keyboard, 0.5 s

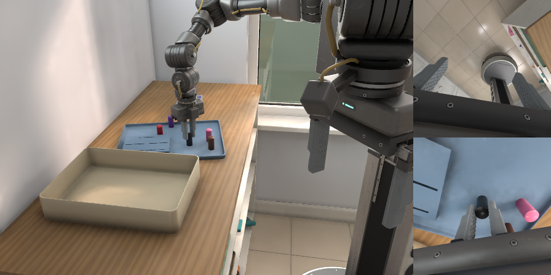R -81 614 1215, 0 100 0, 78 0 62, 21. L 161 259 370, 0 100 0, -43 0 90, 110. Base. Camera 1519, -1 46 89, 100 3 0

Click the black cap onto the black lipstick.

R> r23 x21
